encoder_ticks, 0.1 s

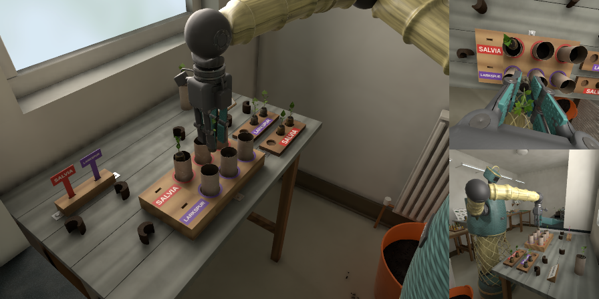R joints 107 31 82 111 103 86 -94, 645 -1 1029, 0 -1 -100, -13 -99 1, 21. Torso joints 612. Camera 258 434 1451, 49 -61 -62, -78 -62 0
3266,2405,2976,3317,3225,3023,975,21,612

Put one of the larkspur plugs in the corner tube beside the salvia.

3246,2376,2988,3319,3209,3016,914,20,615
